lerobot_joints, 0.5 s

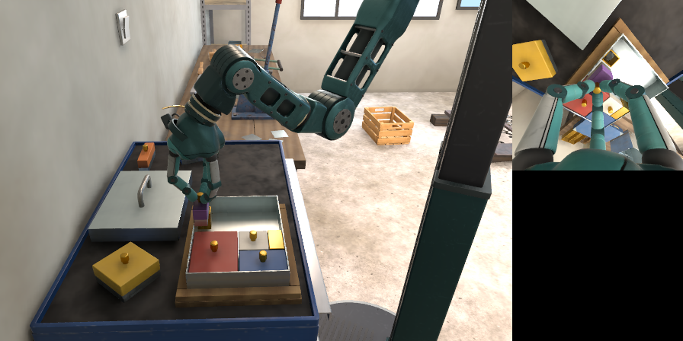R joints -63 29 99 -14 -90 -162, 329 422 1084, 0 0 -100, -76 -65 0, 9, tips 0 -14 152, 11 6 152, -10 6 152. Torso joints 832. Base. Camera -39 927 1485, 39 -78 -49, -89 -45 0
{"j1.pos": -62.6, "j2.pos": 28.6, "j3.pos": 98.7, "j4.pos": -14.1, "j5.pos": -89.6, "j6.pos": -162.5, "grip.pos": 6, "thumb_x.pos": 0.0, "thumb_y.pos": -13.9, "thumb_z.pos": 151.8, "index_x.pos": 10.8, "index_y.pos": 6.3, "index_z.pos": 151.7, "middle_x.pos": -10.0, "middle_y.pos": 5.8, "middle_z.pos": 152.4, "t1.pos": 831.8, "forward.pos": 0.0, "left.pos": 0.0, "turn_left.pos": 0.0}

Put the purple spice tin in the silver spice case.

{"j1.pos": -61.8, "j2.pos": 27.2, "j3.pos": 100.1, "j4.pos": -12.0, "j5.pos": -88.4, "j6.pos": -162.1, "grip.pos": 0, "thumb_x.pos": 0.0, "thumb_y.pos": -6.7, "thumb_z.pos": 148.1, "index_x.pos": 4.3, "index_y.pos": 1.3, "index_z.pos": 148.7, "middle_x.pos": -2.5, "middle_y.pos": -0.8, "middle_z.pos": 147.6, "t1.pos": 831.8, "forward.pos": 0.1, "left.pos": 0.0, "turn_left.pos": 0.0}
